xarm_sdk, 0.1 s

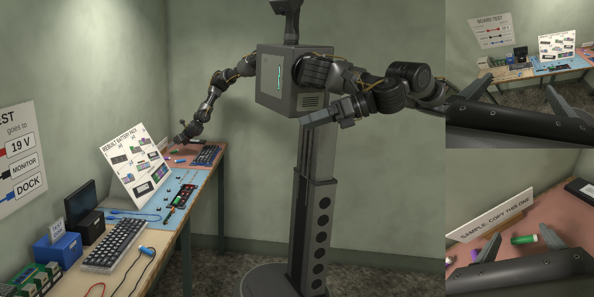R 453 -642 56, 50 -61 -62, -77 -64 0, 79. L 283 564 470, 79 -47 -40, -60 -73 -32, 110. Base. Camera 773 1378 703, -28 -91 -31, -96 30 0
right.set_servo_cartesian([452.9, -641.6, 56.0, 179.9, -52.0, -50.2])
right.set_gripper_position(609)
left.set_servo_cartesian([283.3, 564.0, 470.0, -141.2, -59.1, -74.1])
left.set_gripper_position(850)
base.move(0.0, 0.0, 0.0)

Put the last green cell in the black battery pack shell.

right.set_servo_cartesian([451.8, -642.1, 46.9, 179.9, -52.0, -51.2])
left.set_servo_cartesian([283.3, 564.3, 469.9, -141.2, -59.1, -74.1])
